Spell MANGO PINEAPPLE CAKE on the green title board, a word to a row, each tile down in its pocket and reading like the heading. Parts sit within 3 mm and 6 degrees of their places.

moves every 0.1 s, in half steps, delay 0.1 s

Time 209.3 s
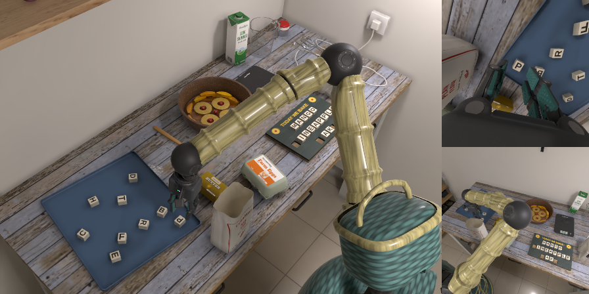C547 R482777440493600503408492539040e587680491

R500508500499464498500
R499506498499464498500
R499506498499462498500
R500506500499462498500
R502506499501462497500e496526517
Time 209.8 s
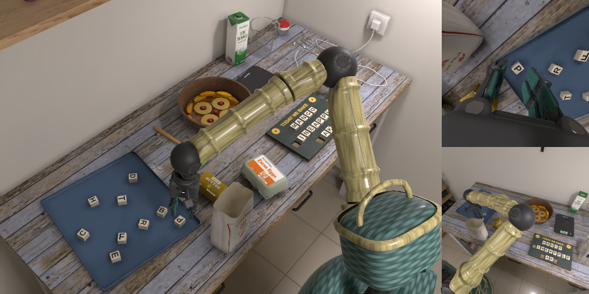C547 R482779440494600500400494505040e586685495

R502506499501462497500
R500506500499464498500
R500506500499464498500
R499506498501462497500
R499506498502462499500
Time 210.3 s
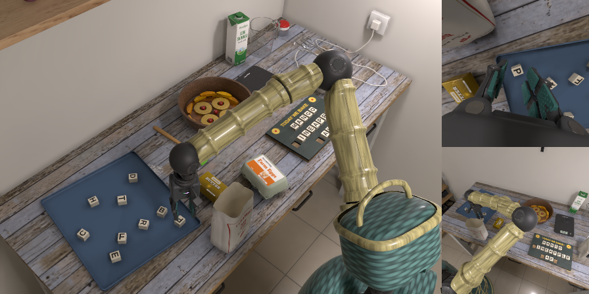C547 R483781440497600499405497469040e585691498

R499506498502464499500e493518512
R502506499501464497500
R500506500501462497500
R500506500502462499500
R500506500502464499500
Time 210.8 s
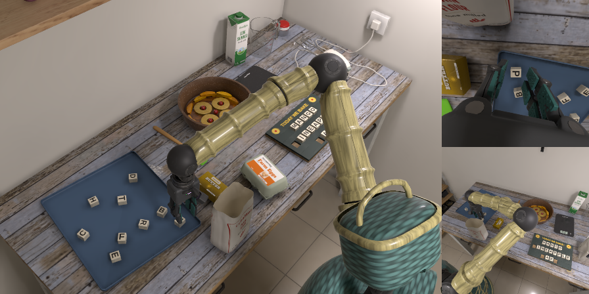C547 R482782440499600499422499438040e583695500

R502506499502468499500
R499506498502470499500e495516508
R499506498502474499500
R500504500500486500500
R500502500
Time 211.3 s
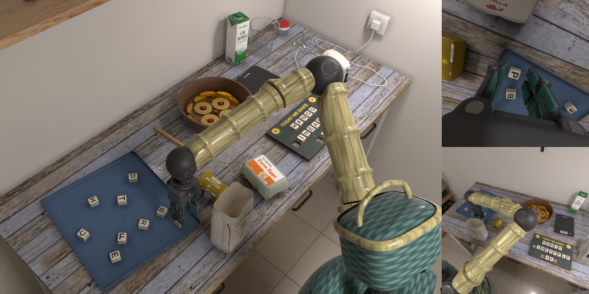C547 R483784440500600500439500420040e582698502

hold
hold
hold
hold
R496520498500504500500
R494538499500506500500
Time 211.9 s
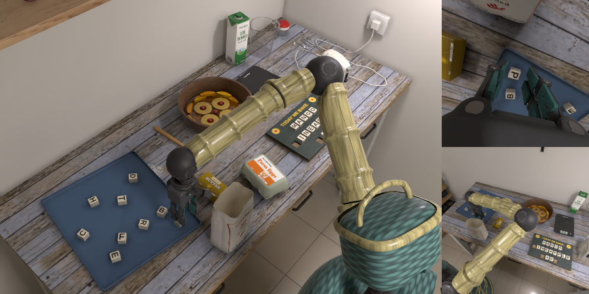C547 R482786440500600500438500421040e581698502

R496544498
R499536498
R499526498
R500518500
R500512500e496510505
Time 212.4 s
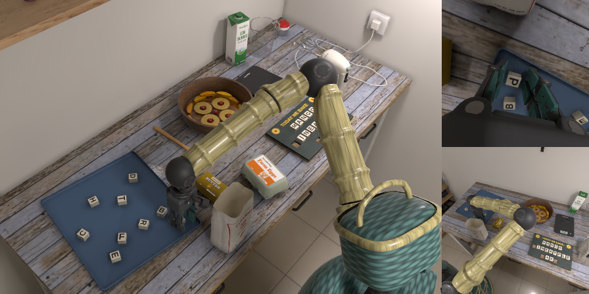C547 R482795440500600500437500422040e578701502

hold
hold
hold
R501500497500500500460
hold
R500500500
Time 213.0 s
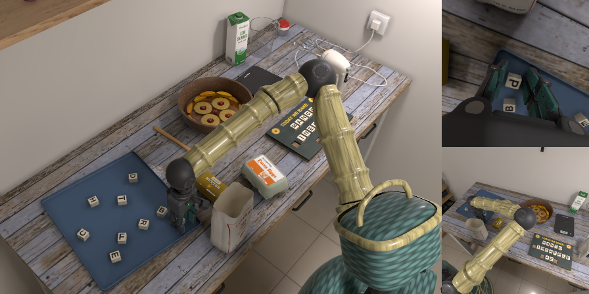C547 R482796440500600500437500422032e578702503

hold
hold
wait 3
R500476500
R503450501500502500500
R515432512500508500500e537480498
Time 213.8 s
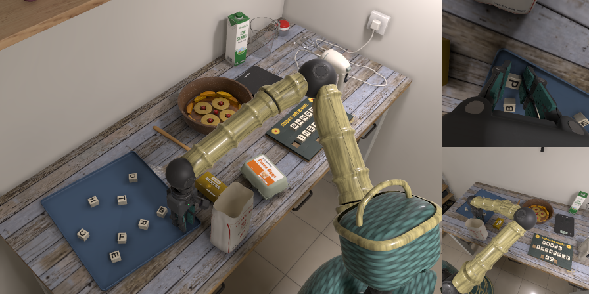C547 R482792440500600500437500422027e580699502

R530426524500516500500e557482504
R550436544499524498500e579490511
R566454558501530497500e594500516
R575470564502534499500e603512519
R578478566502536499500e607522519
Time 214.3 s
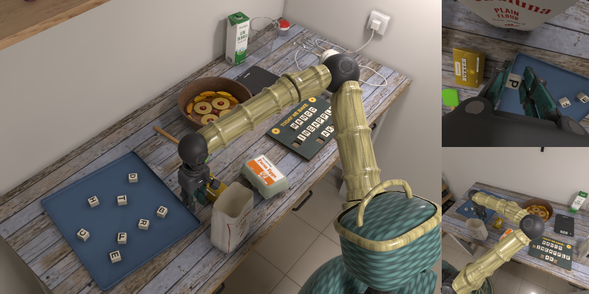C547 R494776451499600500423499437027e603699506

R579486568501536497500e606530517
R579492568501534497500e605538515
R579496568501534497500e602544515
R581500569501536497500e602550510
R581500569502536499500e600560507
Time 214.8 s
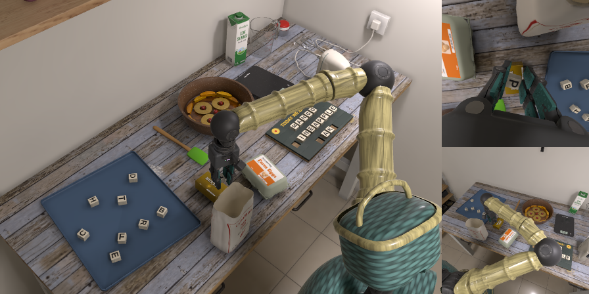C547 R516773469499600499406499465027e632710510

R579500568502534499500e596570505
R579502568501534497500e590578504
R579502568501534497500
R579502571502536496500
R581500569502536496500
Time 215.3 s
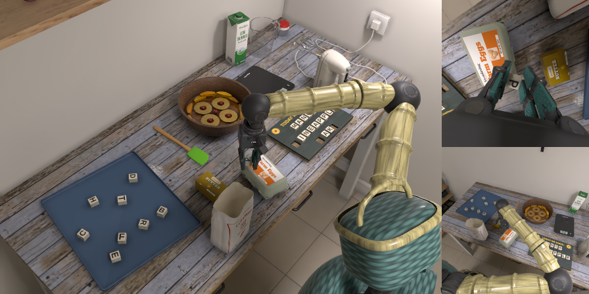C547 R538773488499600499400499497027e658733510

R579500568501534497500
R579500568502534499500
R578502569502536499500
R579502571501536497500
R579506568502534496500
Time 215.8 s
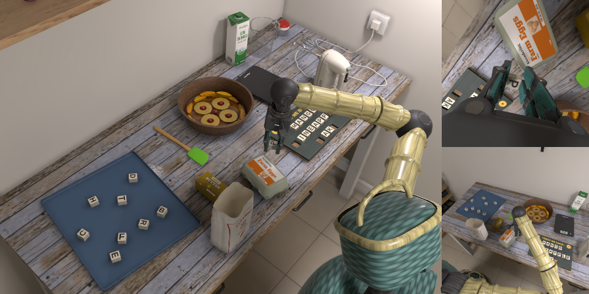C547 R559773507498600499405499530027e674761506

R577512567502534496500e545560473
R564518554502532496500e542530473
R562526553502532496500e544524469
R563532550501534497500e549532466
R548538538502532499500e544530469
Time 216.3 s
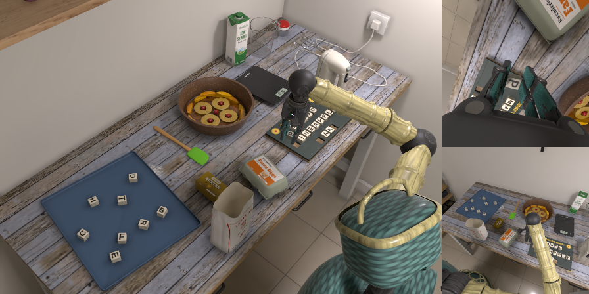C547 R575777521500600500415500553027e683772500

R525542520502524499500
R507530507502514499500
R501518502500508500500
R499508498500504500500
R499504498
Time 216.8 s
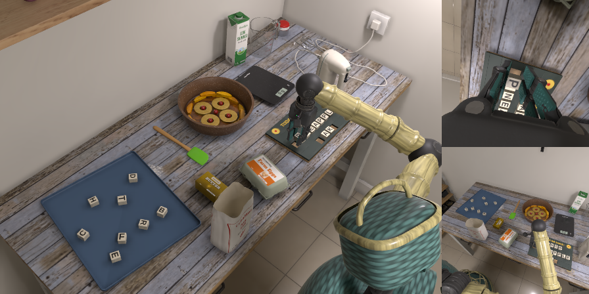C547 R580785525500600500425500566027e687776497

hold
hold
hold
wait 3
R497498499
hold
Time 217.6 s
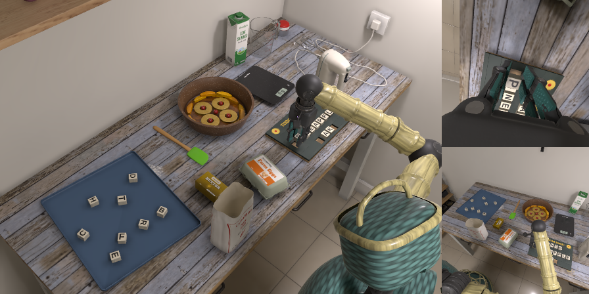C547 R580786525500600500425500567027e687776497

R499500498
hold
R499500498
R498508501
R498516504500502500500
R499520503
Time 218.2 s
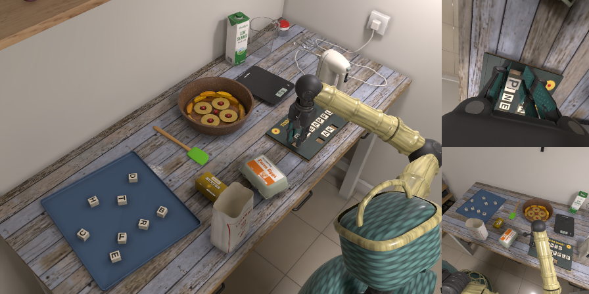C547 R580787525500600500425500567027e687776497

R498518501
R499518498
R499518498
R499516498
R499510498
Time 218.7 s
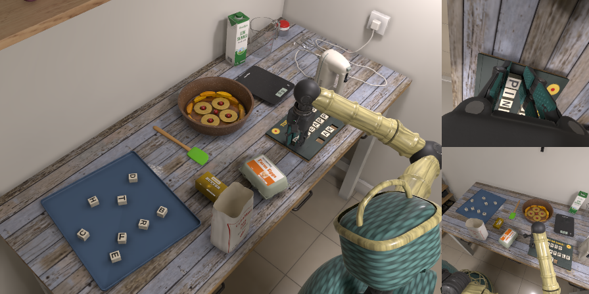C547 R580793526500600500426500567027e688778496

R499506498
R499504498
hold
hold
R499502498500500500510
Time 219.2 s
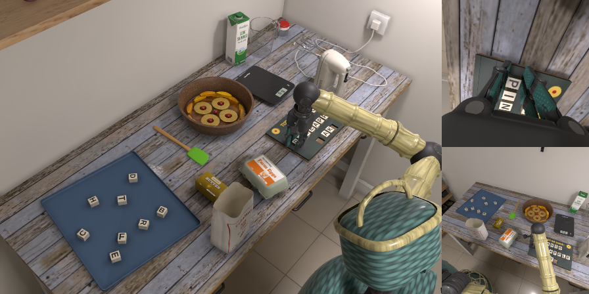C547 R580794526500600500426500567027e689778495

R499502498500500500509
hold
hold
R499492498500500500504
R499472498
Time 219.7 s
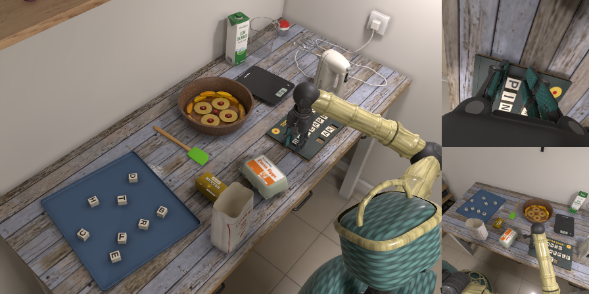C547 R580794526500600500426500567038e688778495

R494452494500504500500
R472440482500518500500
R449438469500532500500
R427448457500538500500
R415464450499538498500
